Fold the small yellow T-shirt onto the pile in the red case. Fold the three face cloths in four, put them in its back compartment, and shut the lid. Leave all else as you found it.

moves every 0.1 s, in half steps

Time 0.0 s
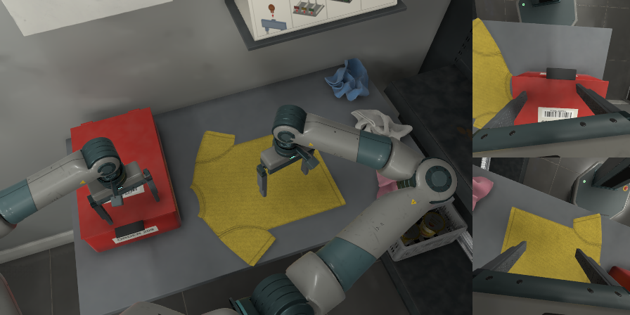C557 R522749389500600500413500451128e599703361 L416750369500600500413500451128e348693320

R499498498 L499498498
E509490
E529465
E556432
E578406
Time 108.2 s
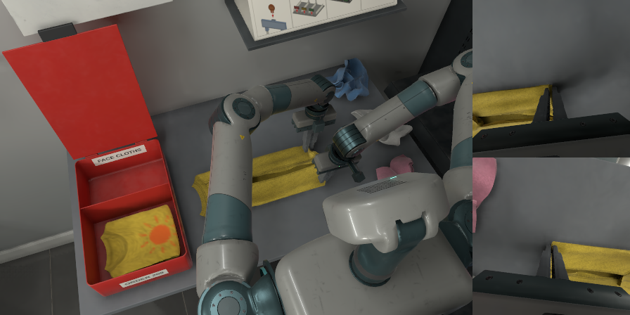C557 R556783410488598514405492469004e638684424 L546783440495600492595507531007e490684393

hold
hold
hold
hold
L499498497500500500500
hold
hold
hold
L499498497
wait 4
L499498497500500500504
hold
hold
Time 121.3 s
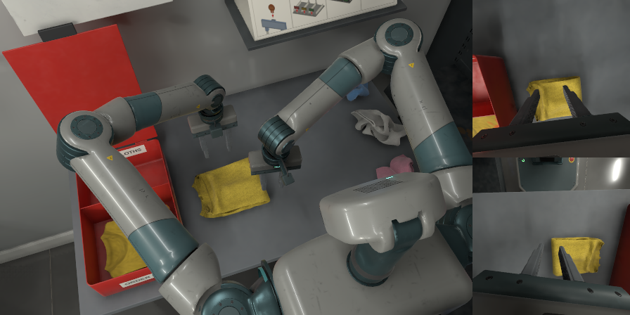C557 R514753388498600507401499486039e584661425 L473754420500600501595500531061e418657361

R514498502500504500500 L504498499
R532496506498510499500 L508498501499500502500
R555496513496516499500 L515498499
R568494518496520501500 L521500499499500504500
R577494521496522501500 L527502496499500504500
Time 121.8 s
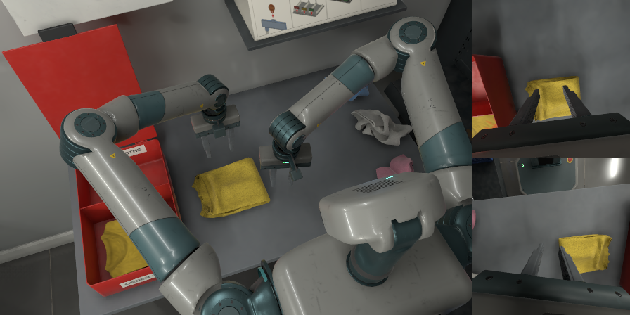C557 R522752391499600505400499495039e592661426 L475754420499600500595501531061e420657362

R579494521496522501500 L530504493499502504500
R579496523496522499500e590502502 L533504490499500504500
R577496523496524499500e589500497 L533506488499500504500
R577496523496524499500e590500493 L537506489
R576496525494524498500e593508492 L538508487499500504500
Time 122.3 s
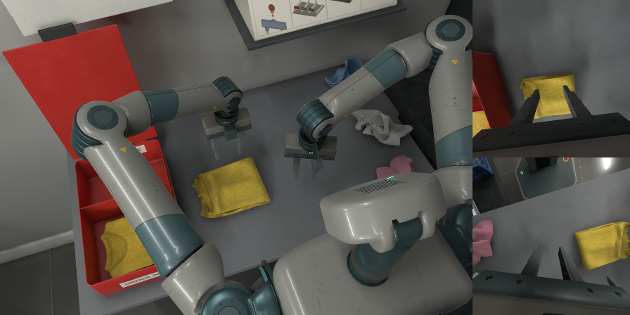C557 R539752396499600503401499512039e612661427 L482756418496600499595504531061e425657366

R577498527496524499500e594508488 L540510486499500504500
R577498529496526499500e592506483 L546514481498500506500
R577500529498530499500 L554522475498500506500
R575498528498534499500 L562530470498500508500e557504539
R575498528501536498500 L566542465498500508500e562512543
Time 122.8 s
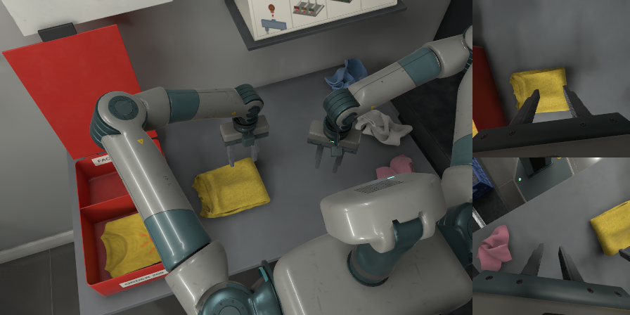C557 R554752402499600500405499531039e633662423 L492760414492600498595508531061e433657372

R574498530501536498500 L562548463498500508500e566518544
R572498532501536498500 L550556468498500508500
R569498535500536500500 L535558478498500506500
R564498535500536500500 L518566485499500504500
R560498534500534500500 L507570490
